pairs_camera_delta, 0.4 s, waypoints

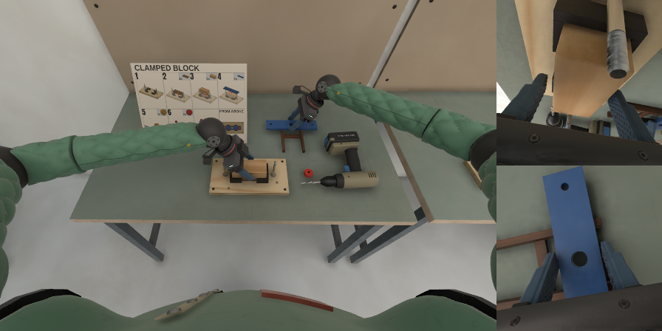R 185 -180 984, -50 49 71, 1 -82 58, 52. L 7 6 809, 55 48 69, 1 -82 57, 75. Base. Head 0 54. Camera 1513, 0 -58 -82

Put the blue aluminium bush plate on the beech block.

R: position x=-1 y=-5 z=-7 grip=-8 | L: position x=+0 y=-4 z=-5 rotation rx=+0.1 ry=+0.0 rz=+0.0 | base forward=+0 left=+0 turn_left=+0.0 | head pan=+0.1 tilt=-0.1
